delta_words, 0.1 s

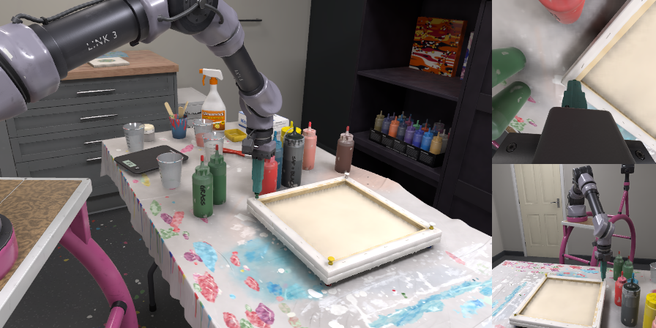R 44 509 1005, 0 100 0, 89 0 -46, 0. Camera 597, 1 40 92, 100 -3 0

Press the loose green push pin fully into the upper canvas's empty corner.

R down 5
